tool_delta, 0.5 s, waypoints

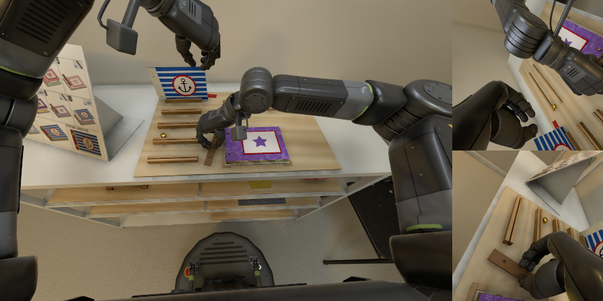R -40 382 285, 1 100 0, -98 1 20, 8, tips 15 36 123, 23 59 125, 6 60 125, -10 40 61, -21 39 56. L -65 175 375, -18 82 54, -98 -16 -9, 10, tips 15 -35 124, 21 -59 126, 4 -59 125, -12 -60 122, -28 -62 109. Base. Head -3 47. Camera 1270, 1 82 57, 100 -1 0

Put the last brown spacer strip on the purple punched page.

R501501467500500500492t501504499i500500500m500497499r500501497l500502496 L500500500500500500501t500500500i500501499m500500500r500500500l500500500 B500500500
